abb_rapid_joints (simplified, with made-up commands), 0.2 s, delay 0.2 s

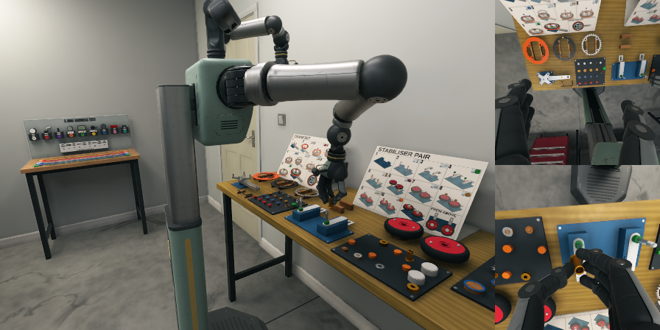R joints 93 59 -111 128 -70 -8 58, 384 -246 135, -1 8 -100, -16 98 8, 10, tips 0 -13 144, 23 7 145, 0 15 147, -23 9 145. L joints -20 146 51 110 -82 54 -120, 431 224 529, 0 0 -100, 0 -100 0, 126, tips 0 76 145, 23 -74 147, 0 -74 147, -23 -74 147. Torso joints 871. Base. Camera -208 -980 495, 34 91 -24, 93 -36 -3
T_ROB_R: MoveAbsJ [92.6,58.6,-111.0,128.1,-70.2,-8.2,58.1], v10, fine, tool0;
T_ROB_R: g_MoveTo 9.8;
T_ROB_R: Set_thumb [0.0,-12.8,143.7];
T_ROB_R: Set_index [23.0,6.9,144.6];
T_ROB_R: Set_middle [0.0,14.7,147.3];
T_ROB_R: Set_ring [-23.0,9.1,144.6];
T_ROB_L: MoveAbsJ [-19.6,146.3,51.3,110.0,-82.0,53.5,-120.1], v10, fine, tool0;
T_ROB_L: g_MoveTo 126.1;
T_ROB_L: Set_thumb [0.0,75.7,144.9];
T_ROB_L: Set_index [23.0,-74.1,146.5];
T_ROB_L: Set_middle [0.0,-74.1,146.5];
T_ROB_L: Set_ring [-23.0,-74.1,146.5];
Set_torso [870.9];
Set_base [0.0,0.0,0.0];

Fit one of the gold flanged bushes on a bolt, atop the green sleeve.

T_ROB_R: MoveAbsJ [93.2,42.6,-107.4,132.4,-72.3,-7.8,78.8], v400, fine, tool0;
T_ROB_R: g_MoveTo 0.0;
T_ROB_R: Set_thumb [0.0,-7.4,141.2];
T_ROB_R: Set_index [23.0,7.4,144.7];
T_ROB_R: Set_middle [0.0,4.3,143.6];
T_ROB_R: Set_ring [-23.0,9.4,144.6];
T_ROB_L: MoveAbsJ [-19.4,146.3,51.3,110.0,-82.1,53.6,-120.3], v10, fine, tool0;
Set_base [0.1,0.1,0.0];
